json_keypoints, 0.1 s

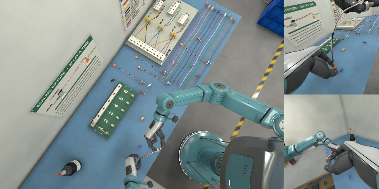R 524 -51 275, -50 71 -49, 82 57 -2, 9, tips 16 29 124, 16 62 125, 6 44 64. L 604 37 138, -31 -24 -92, -67 74 3, 3, tips 15 -34 124, 16 -59 126, 6 -43 74. Base. Camera 612 -110 1139, 4 -20 -98, -98 -21 0
{"right": {"points": [583.9, -136.1, 334.2, 511.7, -58.8, 275.7, 535.7, -42.4, 275.0], "thumb": [16.1, 29.4, 124.4], "index": [15.7, 62.3, 125.3], "middle": [6.2, 44.4, 63.7]}, "left": {"points": [640.4, 66.3, 248.1, 596.0, 45.8, 137.9, 611.2, 29.1, 137.2], "thumb": [15.3, -33.6, 124.4], "index": [15.8, -58.8, 126.0], "middle": [6.5, -43.4, 74.0]}, "base": [0.0, 0.0, 0.000]}

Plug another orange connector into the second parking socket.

{"right": {"points": [583.9, -136.1, 334.2, 515.5, -56.2, 275.6, 532.0, -44.9, 275.2], "thumb": [16.7, 35.8, 123.1], "index": [16.6, 55.7, 123.4], "middle": [6.1, 44.7, 63.5]}, "left": {"points": [642.4, 64.3, 248.0, 599.0, 43.0, 137.7, 612.5, 28.1, 137.0], "thumb": [15.3, -37.6, 124.4], "index": [16.8, -52.4, 125.9], "middle": [6.4, -43.4, 74.2]}, "base": [0.2, 0.0, 0.000]}
